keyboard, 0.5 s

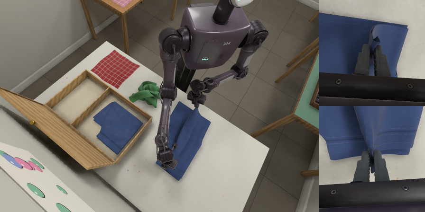R 155 1130 130, 20 97 -12, 85 -23 -47, 7. L 349 1072 513, 26 96 -14, 83 -29 -47, 7. Base. Camera 1208, 8 90 42, 100 -9 0

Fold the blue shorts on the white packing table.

R> a8 f17 w3 k5 e3 l6 L> a24 f28 w15 k3 e2 l2 x1
